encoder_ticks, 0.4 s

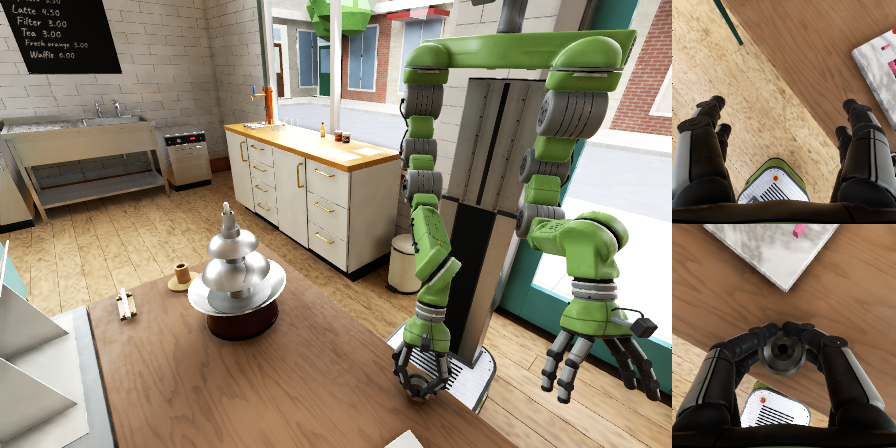R joints -36 26 34 25 155 70 -95, 612 162 48, 38 17 -91, 41 -91 0, 3, tips 18 -13 145, 18 6 147, -18 31 146, -18 -36 147. L joints 22 -24 60 82 134 108 -104, 491 416 168, 35 35 -87, 71 -71 0, 126, tips 18 74 147, 18 -74 147, -18 -74 147, -18 74 147. Torso joints 763. Base. Camera 1036 315 642, -65 -60 -46, -68 73 1
1638,2342,2432,2327,3809,2847,963,3,18,-13,145,18,6,147,-18,31,146,-18,-36,147,2297,1769,2728,2979,3573,3280,863,126,18,74,147,18,-74,147,-18,-74,147,-18,74,147,763,0,0,2048

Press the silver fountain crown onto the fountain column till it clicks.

1679,2239,2587,2382,3751,2982,942,0,21,1,146,18,11,146,-18,19,143,-18,-16,144,2296,1788,2689,3005,3569,3286,859,126,18,74,147,18,-74,147,-18,-74,147,-18,74,147,767,0,0,2048
